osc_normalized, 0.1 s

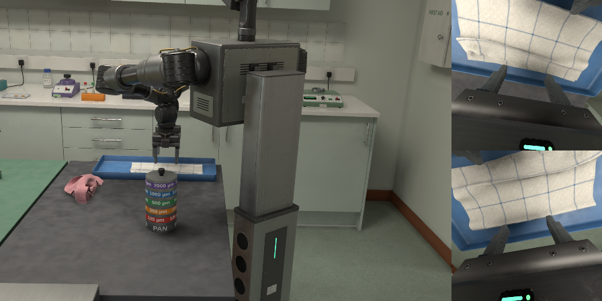R 511 37 78, -7 5 -100, 56 83 0, 76. L 413 105 78, 7 -5 -100, -57 -82 0, 76. Base. Camera -1247 1080 743, 75 -59 -30, -60 -80 5

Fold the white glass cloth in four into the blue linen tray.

[0.000, 0.002, -0.032, 0.000, 0.000, 0.000, -0.38, 0.000, 0.002, -0.031, 0.000, 0.000, 0.000, -0.39, 0.000, 0.000, 0.000]
